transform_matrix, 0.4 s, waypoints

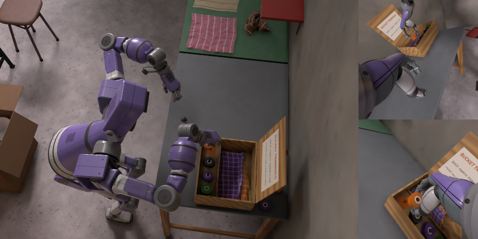R 529 58 946, 0 -1 -100, 93 37 0, 41, tips 15 19 124, 24 75 125, 6 74 125, -10 44 55. L 317 300 950, 0 -1 -100, -79 61 -1, 49, tips 15 -14 124, 24 -79 126, 6 -79 125, -10 -40 66. Base. Camera 514 -744 2583, -7 49 -87, 99 13 -1
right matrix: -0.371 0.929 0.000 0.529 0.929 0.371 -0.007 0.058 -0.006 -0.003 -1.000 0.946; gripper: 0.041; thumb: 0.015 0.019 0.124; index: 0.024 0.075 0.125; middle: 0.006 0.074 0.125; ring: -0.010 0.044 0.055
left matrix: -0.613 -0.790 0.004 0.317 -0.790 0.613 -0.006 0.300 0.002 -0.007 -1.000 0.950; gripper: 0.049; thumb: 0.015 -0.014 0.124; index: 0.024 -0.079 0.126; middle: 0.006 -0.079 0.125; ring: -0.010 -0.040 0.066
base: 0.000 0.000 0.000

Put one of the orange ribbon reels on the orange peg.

right matrix: -0.298 0.954 0.003 0.541 0.954 0.298 -0.002 0.076 -0.003 0.002 -1.000 0.935; gripper: 0.026; thumb: 0.016 0.033 0.122; index: 0.023 0.067 0.124; middle: 0.007 0.068 0.124
left matrix: -0.612 -0.791 0.002 0.317 -0.791 0.612 -0.005 0.302 0.003 -0.004 -1.000 0.950; gripper: 0.050; thumb: 0.015 -0.015 0.124; middle: 0.006 -0.078 0.125
